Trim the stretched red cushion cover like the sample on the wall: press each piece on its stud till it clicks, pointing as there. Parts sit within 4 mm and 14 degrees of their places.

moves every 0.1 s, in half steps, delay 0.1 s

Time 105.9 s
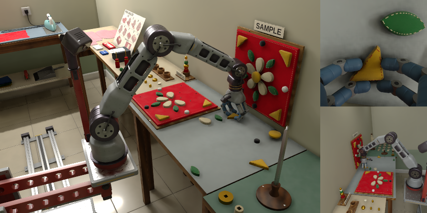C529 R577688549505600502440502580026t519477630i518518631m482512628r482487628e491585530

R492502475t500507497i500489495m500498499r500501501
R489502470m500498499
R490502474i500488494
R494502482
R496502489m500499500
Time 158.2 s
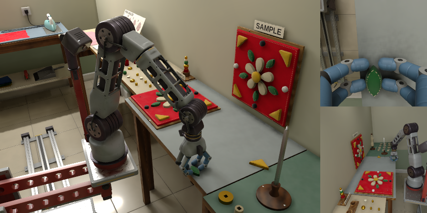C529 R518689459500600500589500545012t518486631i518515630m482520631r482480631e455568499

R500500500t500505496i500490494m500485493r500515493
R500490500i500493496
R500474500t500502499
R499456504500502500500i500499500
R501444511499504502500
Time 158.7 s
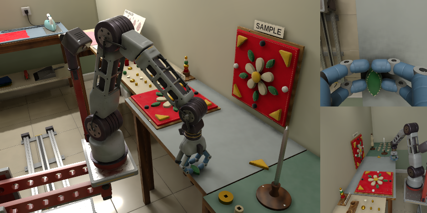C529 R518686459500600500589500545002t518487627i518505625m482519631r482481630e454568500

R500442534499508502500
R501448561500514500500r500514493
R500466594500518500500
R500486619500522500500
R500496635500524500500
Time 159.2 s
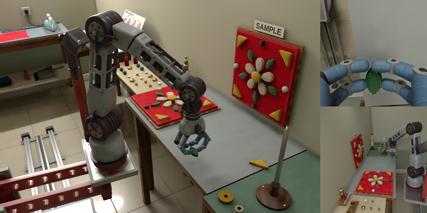C529 R518673472500600499593501536002t518487627i518505625m482519631r482481631e444565509

R499498639501524498500
R500500641501524498500
R499502642503524500500
R499502642503524500500
R499500642503524500500
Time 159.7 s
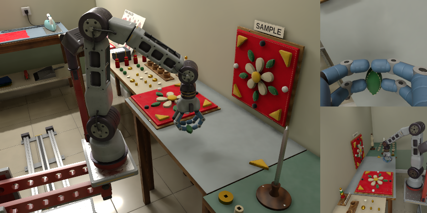C529 R517672509500600499599500515002t518487627i518505625m482519631r482481631e436563516

R502500642503524500500
R502502642503524500500
R501502643501524498500
R501502643501524498500
R502502642502524501500
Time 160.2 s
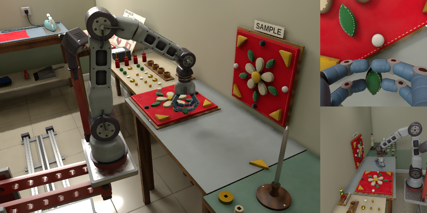C529 R517672547500600499600500492002t518487627i518505625m482519631r482481631e439564521

R502502642502524501500
R501502643503524500500
R501502643503524500500
R500502641503524500500
R500502635503524500500
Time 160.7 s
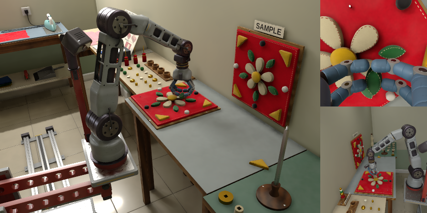C529 R517672585500600499595500470002t518487627i518505625m482519631r482481631e450567535

R502510613503522500500
R501520587503518500500
R501526552501512498500
R500528526500506500500
R501518508
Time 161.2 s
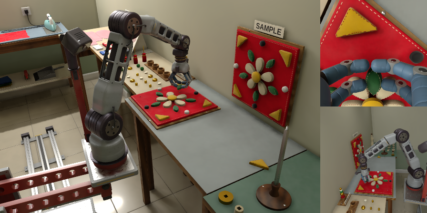C529 R516675611500600500589500455002t518487627i518505625m482519631r482481631e458573550

R502508501
hold
hold
hold
R498512499501496498500
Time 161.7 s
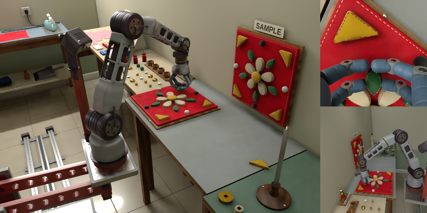C529 R517678612500600500588500453002t518487627i518505625m482519631r482481631e459574551

R498524499501494498500
R498526499
R501522498
R501524498
R500532500
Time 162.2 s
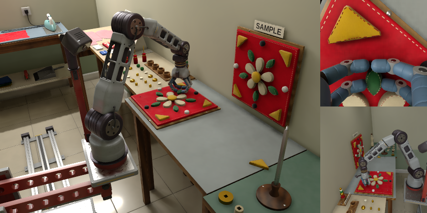C529 R516683612500600500590500455002t518487627i518505625m482519631r482481630e460575552

R500532500r500514495
R500522500
R500504500m500486496
R500490500
R500488500m500486495
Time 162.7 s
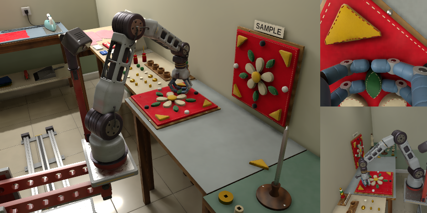C529 R516684612500600499590500455002t518487627i518505625m482519630r482480629e461575553

hold
Rr500514493
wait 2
R502500501t500499500i500501501m500487493r500513494
Rt500494502i500509503m500494496r500506497
R502490501t500488503i500519505m500505498r500496499
R501478498500498500500t500485505i500522505m500510500r500490500
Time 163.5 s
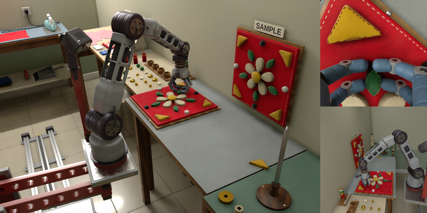C529 R516683612500600500590500455010t518484628i518509627m482519631r482481631e460575552

R506466487500494500500m500512500r500489500
R511462471499490502500t500495502i500509501m500508501r500493501
R523474444499482502500t500499500m500503500
R534490419500474500500t500500499
R544498396500470500500t500500498
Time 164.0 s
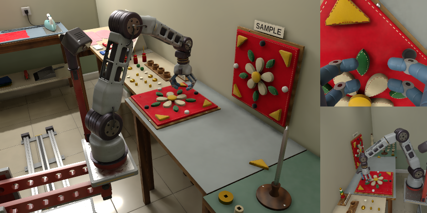C529 R520676603500600500594500465042t518471632i518529631m482529630r482471631e458572547

R549498385500468500500t500500499
R553500380500468500500
R551500379500468500500
R551502379499468502500
R551500379497468500500
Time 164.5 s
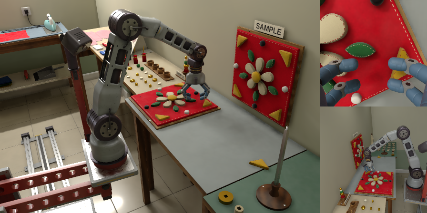C529 R534675572500600501600500494042t518471631i518529631m482529630r482471631e459570535

R553500380498468499500
R551500379498468499500
R552500377498468499500
R551500379498468499500
R553502380497468500500
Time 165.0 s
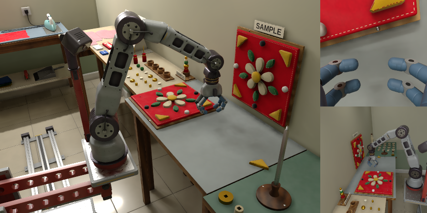C529 R548675539500600501597500524042t518471631i518529631m482529630r482471631e465570525

R553500380499466502500
R551500379500466500500
R551500379498468499500
R553502380498468499500
R553502380498468499500
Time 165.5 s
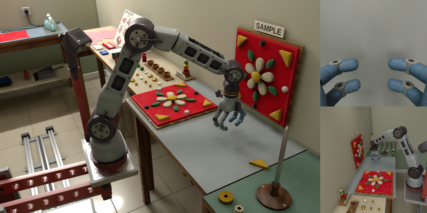C529 R560675510499600501587500549042t518471631i518529631m482529630r482471631e475574514

R551500379498468499500
R551500379498468499500
R550502383499468502500
R547504391499468502500
R538516410498472499500
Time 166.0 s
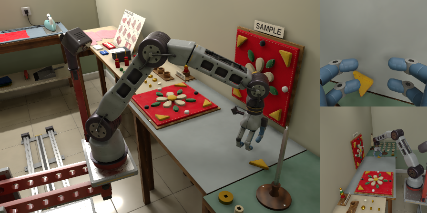C529 R576676475499600501566500575042t518471631i518529631m482529630r482471631e488584500

R528528432498478499500
R518532460498486499500
R507528482
R503516497
R500506500500500500500
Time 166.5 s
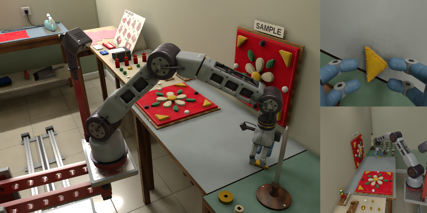C529 R581682462500600500555500583042t518471631i518529631m482529630r482471631e496593492

hold
hold
R500520500t500502500i500498500m500498500r500502500
R500536500t500506500i500495500m500495500r500506500
R500532500500502500500t500509500i500491500m500492500r500509500
R500514500t500510500i500489500m500490500r500511500
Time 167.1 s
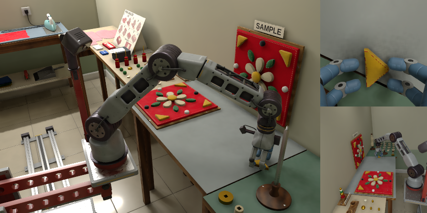C529 R581686462500600500555500583038t518473631i518527631m482527630r482473631e497594492

R499506502t500508500i500495500m500495500r500505500
Ri500495500m500495500r500505500
Rt500495499i500496498m500498499r500503498
Rt500498497i500491495m500492496r500508496
Rt500502497i500487493m500488494r500512494
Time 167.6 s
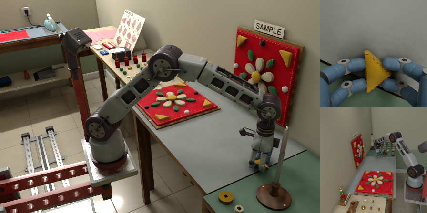C529 R581688462500600500556500583023t518482631i518520632m482520631r482481631e498594491

Rt500505497i500488494m500488494r500513494
R501498498
R501486498
R500472500
R496454505500498500500
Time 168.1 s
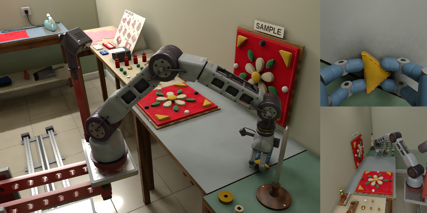C529 R581687461500600500556500583023t518479629i518518630m482519630r482481630e498594491

R491446511500494500500t500503499i500490496m500490496r500511495
R474454531500484500500t500502499i500492496m500492496r500509495
R457472552500476500500r500509496
R435486579500468500500
R419494594500464500500
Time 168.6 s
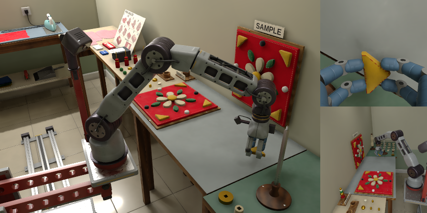C529 R576676468500600500547500589023t518479629i518518630m482519630r482481630e490586496

R410498605500462500500i500491496m500491496r500510496
R408500605502460501500t500503499i500490495m500490495r500512495
R406498607502460501500t500504498i500489494m500489494r500513494
R408498608502462501500m500488494
R408500608500462503500
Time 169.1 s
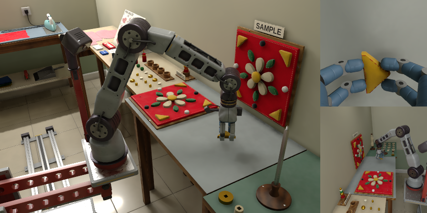C529 R552676495501600500513500599023t518479629i518518630m482519630r482481630e468572510

R409500606500462503500
R409498606502462501500
R409498606502462501500
R408500608502460501500
R409500609502460501500
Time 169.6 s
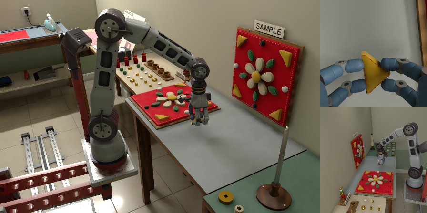C529 R530676521500600499481501598023t518479629i518518630m482519630r482481630e447565518

R411498608502462501500
R409498606502462501500
R408498608502462501500
R409500609502462501500
R409500609502462501500t500504499i500488494
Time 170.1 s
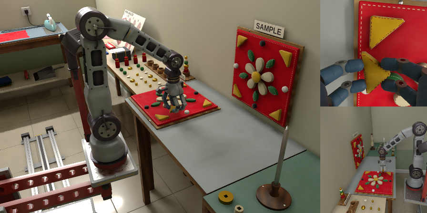C529 R502676553501600499444501583023t518479629i518518630m482519630r482481630e430563518

R409498609503462503500
R409500609503462503500
R411500611502460501500r500514493
R412500609502460501500
R414500603500462503500
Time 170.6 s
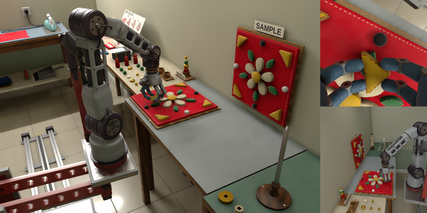C529 R477676581501600499418501557023t518479630i518518630m482519630r482481630e428563519

R430502585502468504500
R449508564503474503500
R472514540502484501500
R489518519502492501500
R498512506
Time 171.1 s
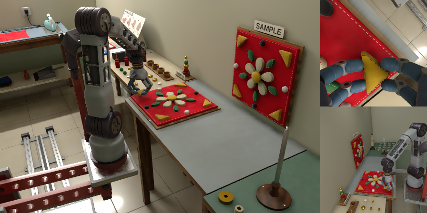C529 R461678601501600499406501533023t518479630i518518630m482519630r482481630e431564528

R499504502
hold
hold
R499510502500506500500
R499518502500510500500
R499520502
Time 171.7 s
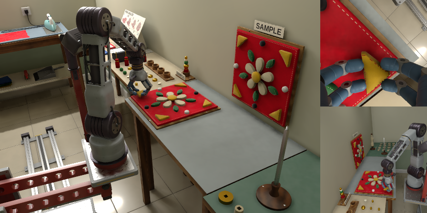C529 R460679601500600500405500532023t518479630i518518630m482519630r482481630e432564529

R500518500500502500500
R500526500
R500532500
R500530500t500505498m500489495r500514495
R500522500i500489496r500514495
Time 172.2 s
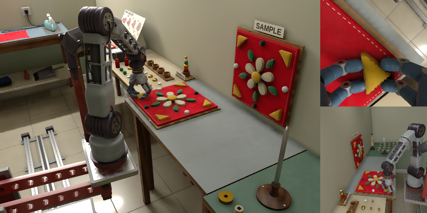C529 R460684602500600500407500536024t518478629i518518628m482519629r482480629e433564532

R500508500
R500494500
R500494500
R500496500
hold
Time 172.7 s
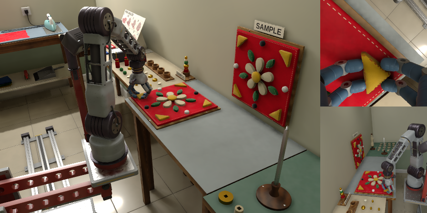C529 R460684602500600500407500536023t518479629i518518630m482519630r482481630e433564532

Ri500488494m500488493
Rt500503498i500491495m500491495r500510496
Rt500501500i500497499m500497499r500504499
R500500500t500499500i500501500m500501500r500500501
Rr500499500
Rt500499500i500501500m500501500
Rt500499500i500502500m500502500r500499500
Rt500499500r500499500
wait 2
R500498500t500499500i500501500m500501500r500499500
R500494500t500495500i500505500m500505500r500495500
R500482500t500492501i500509500m500509500r500492500
R500468500t500491504i500511502m500511502r500490502
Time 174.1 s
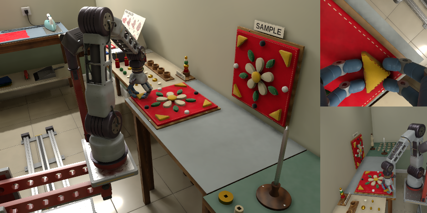C529 R460683602500600500407500536031t518475630i518522630m482523631r482477631e433564532

R500452500t500494503i500509502
R503438500
R508430491
R516430477t501500500r500499500
R534432453
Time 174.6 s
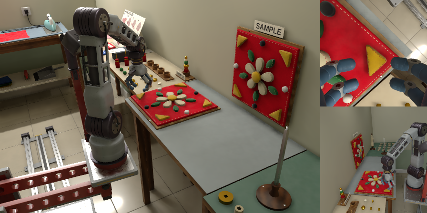C529 R461670601500600500407500536051t518466633i518533632m482533633r482467633e430563523

R550432430
R563440409
R571452398
R575472394
R575490394
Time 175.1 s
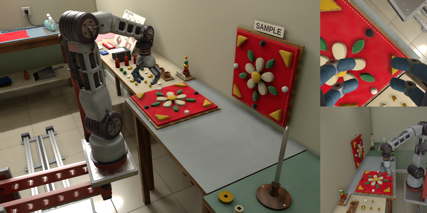C529 R475653581500600501407499536051t519466633i518533632m482533633r482467632e421563509

R574500392
R574502392
R574502395
R569502401
R558502418
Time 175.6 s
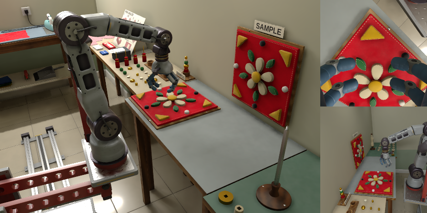C529 R494651553500600501407499536051t519466633i518533632m482533633r482467632e414564510

R543502439
R525502464
R511502483
hold
hold
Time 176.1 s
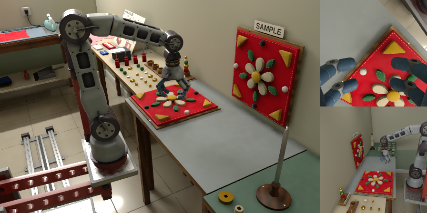C529 R504652539500600501407500536051t519466633i518533632m482533633r482467632e417563514

hold
hold
hold
hold
hold
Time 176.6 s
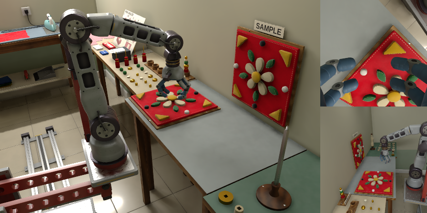C529 R504652539500600500407500536051t519466633i518533632m482533633r482467632e417563514

hold
hold
hold
hold
hold
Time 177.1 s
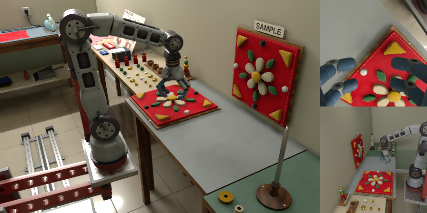C529 R504652539500600500407500536051t519466633i518533632m482533633r482467632e417563514

done
